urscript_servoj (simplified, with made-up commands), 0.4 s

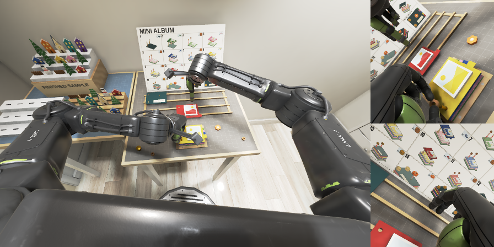R joints 75 14 -79 85 43 -77 61, 568 21 94, -1 -1 -100, 98 17 -1, 75, tips 15 2 124, 24 91 126, 6 92 125, -10 41 66, -21 39 59. L joints 63 35 -84 138 32 -94 83, 347 47 72, -3 -4 -100, -97 24 2, 3, tips 18 -33 107, 18 -57 108, 7 -45 62, -10 -43 56, -22 -42 51. Torso joints 391. Base. Head 5 57. Camera 93 7 546, 55 5 -84, 9 -100 0
right: servoj([1.3057, 0.2410, -1.3867, 1.4753, 0.7493, -1.3368, 1.0645])
right: rq_move(57)
right: set_thumb([0.015, 0.002, 0.124])
right: set_index([0.024, 0.091, 0.126])
right: set_middle([0.006, 0.092, 0.125])
right: set_ring([-0.010, 0.041, 0.066])
right: set_little([-0.021, 0.039, 0.059])
left: servoj([1.0992, 0.6021, -1.4613, 2.4003, 0.5624, -1.6350, 1.4400])
left: rq_move(247)
left: set_thumb([0.018, -0.033, 0.107])
left: set_index([0.018, -0.057, 0.108])
left: set_middle([0.007, -0.045, 0.062])
left: set_ring([-0.010, -0.043, 0.056])
left: set_little([-0.022, -0.042, 0.051])
set_torso([0.391])
set_base([0.000, 0.000, 0.0000])
set_head([0.0860, 0.9873])

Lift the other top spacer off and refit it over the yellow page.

right: rq_move(56)
right: set_index([0.024, 0.092, 0.126])
right: set_middle([0.006, 0.091, 0.125])
left: servoj([1.0753, 0.6144, -1.4690, 2.3852, 0.5429, -1.5967, 1.4352])
left: rq_move(255)
left: set_thumb([0.018, -0.038, 0.104])
left: set_index([0.020, -0.051, 0.105])
set_base([0.000, 0.000, 0.0003])
